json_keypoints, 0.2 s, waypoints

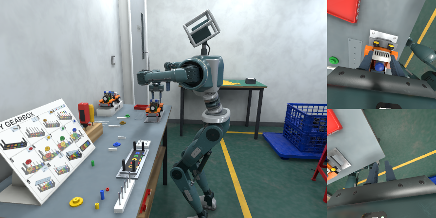R 401 -323 947, 0 1 -100, 1 -100 -1, 20. L 405 -77 906, 0 0 -100, -97 -26 0, 47. Base. Camera -260 1418 1298, 36 -89 -27, -93 -37 -1
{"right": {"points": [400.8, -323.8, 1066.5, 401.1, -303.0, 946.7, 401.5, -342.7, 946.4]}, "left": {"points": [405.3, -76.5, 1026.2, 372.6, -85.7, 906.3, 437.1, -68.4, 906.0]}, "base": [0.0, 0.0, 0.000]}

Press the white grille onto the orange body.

{"right": {"points": [400.7, -323.8, 1066.6, 401.0, -303.1, 946.7, 401.4, -342.7, 946.4]}, "left": {"points": [405.2, -76.4, 1020.0, 377.4, -84.4, 900.2, 432.2, -69.6, 899.9]}, "base": [0.0, 0.2, 0.000]}
